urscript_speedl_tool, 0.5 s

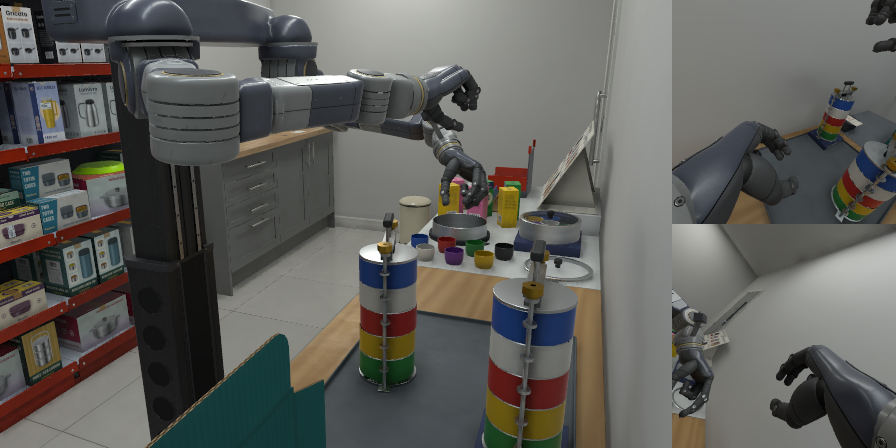R 217 93 957, 65 63 43, 44 -77 46, 27, tips 15 26 124, 24 67 125, 6 68 125, -10 40 66, -21 39 59. L 252 289 1122, -36 70 -61, -81 9 57, 32, tips 15 -23 124, 23 -70 125, 6 -70 125, -10 -41 66, -21 -39 59. Base. Camera 575, -1 29 96, 100 2 0

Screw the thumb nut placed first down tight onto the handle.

speedl(in_tool([-0.050, -0.061, 0.055, 0.55, -0.22, 0.03]), a=5) # right
rq_move(185) # right
set_thumb([0.000, 0.000, 0.000]) # right
set_index([0.000, 0.000, 0.000]) # right
set_middle([0.000, 0.000, 0.000]) # right
set_ring([0.000, 0.000, 0.000]) # right
set_little([0.000, 0.000, 0.000]) # right
speedl(in_tool([0.000, 0.000, 0.000, 0.00, 0.00, 0.00]), a=5) # left
rq_move(169) # left
set_thumb([0.000, 0.000, 0.000]) # left
set_index([0.000, 0.000, 0.000]) # left
set_middle([0.000, 0.000, 0.000]) # left
set_ring([0.000, 0.000, 0.000]) # left
set_little([0.000, 0.000, 0.000]) # left
set_base([0.000, 0.000, 0.000])
